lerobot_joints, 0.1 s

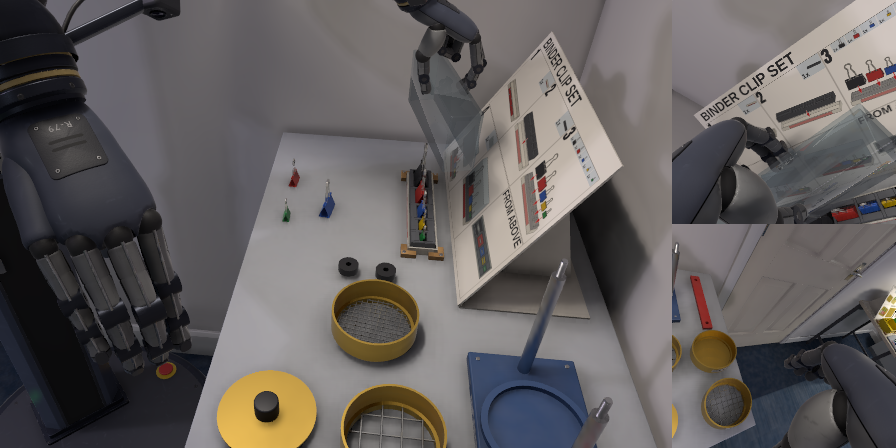R joints 77 13 -85 105 -139 95 -92, 506 42 1128, 0 0 -100, 100 0 0, 96, tips 15 -12 123, 21 106 124, 4 106 125, -13 107 122, -28 104 102. L joints -41 42 47 119 29 -79 50, 290 605 1044, -1 1 -100, -51 -86 0, 41, tips 15 -19 124, 23 -75 125, 6 -75 125, -10 -42 56, -22 -42 51. Torso joints 870. Base. Camera 824 -30 1436, -60 49 -64, 61 79 3
{"right_j1.pos": 77.0, "right_j2.pos": 13.3, "right_j3.pos": -85.0, "right_j4.pos": 105.3, "right_j5.pos": -138.8, "right_j6.pos": 94.7, "right_j7.pos": -92.4, "right_grip.pos": 100, "right_thumb_x.pos": 15.0, "right_thumb_y.pos": -12.0, "right_thumb_z.pos": 123.1, "right_index_x.pos": 21.1, "right_index_y.pos": 105.6, "right_index_z.pos": 124.2, "right_middle_x.pos": 4.0, "right_middle_y.pos": 106.3, "right_middle_z.pos": 125.3, "right_ring_x.pos": -12.5, "right_ring_y.pos": 106.7, "right_ring_z.pos": 121.6, "right_little_x.pos": -28.2, "right_little_y.pos": 104.4, "right_little_z.pos": 102.2, "left_j1.pos": -40.7, "left_j2.pos": 42.1, "left_j3.pos": 47.4, "left_j4.pos": 118.9, "left_j5.pos": 28.8, "left_j6.pos": -78.6, "left_j7.pos": 50.1, "left_grip.pos": 43, "left_thumb_x.pos": 15.1, "left_thumb_y.pos": -18.5, "left_thumb_z.pos": 124.4, "left_index_x.pos": 23.0, "left_index_y.pos": -75.0, "left_index_z.pos": 125.3, "left_middle_x.pos": 5.5, "left_middle_y.pos": -75.0, "left_middle_z.pos": 124.9, "left_ring_x.pos": -9.9, "left_ring_y.pos": -42.4, "left_ring_z.pos": 56.0, "left_little_x.pos": -21.7, "left_little_y.pos": -41.8, "left_little_z.pos": 51.1, "t1.pos": 870.2, "forward.pos": 0.0, "left.pos": 0.0, "turn_left.pos": 0.0}

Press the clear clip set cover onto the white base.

{"right_j1.pos": 77.1, "right_j2.pos": 13.2, "right_j3.pos": -84.9, "right_j4.pos": 105.2, "right_j5.pos": -138.7, "right_j6.pos": 94.7, "right_j7.pos": -92.5, "right_grip.pos": 100, "right_thumb_x.pos": 14.9, "right_thumb_y.pos": -12.0, "right_thumb_z.pos": 123.1, "right_index_x.pos": 21.1, "right_index_y.pos": 105.6, "right_index_z.pos": 124.3, "right_middle_x.pos": 3.9, "right_middle_y.pos": 106.3, "right_middle_z.pos": 125.3, "right_ring_x.pos": -12.6, "right_ring_y.pos": 106.7, "right_ring_z.pos": 121.6, "right_little_x.pos": -28.2, "right_little_y.pos": 104.3, "right_little_z.pos": 102.2, "left_j1.pos": -42.6, "left_j2.pos": 38.8, "left_j3.pos": 41.1, "left_j4.pos": 113.7, "left_j5.pos": 28.1, "left_j6.pos": -63.6, "left_j7.pos": 42.9, "left_grip.pos": 28, "left_thumb_x.pos": 19.3, "left_thumb_y.pos": -60.0, "left_thumb_z.pos": 109.2, "left_index_x.pos": 21.7, "left_index_y.pos": -51.9, "left_index_z.pos": 119.4, "left_middle_x.pos": 5.1, "left_middle_y.pos": -54.3, "left_middle_z.pos": 117.8, "left_ring_x.pos": -10.0, "left_ring_y.pos": -42.6, "left_ring_z.pos": 55.7, "left_little_x.pos": -21.0, "left_little_y.pos": -41.1, "left_little_z.pos": 51.9, "t1.pos": 869.2, "forward.pos": -0.1, "left.pos": 0.0, "turn_left.pos": 0.0}
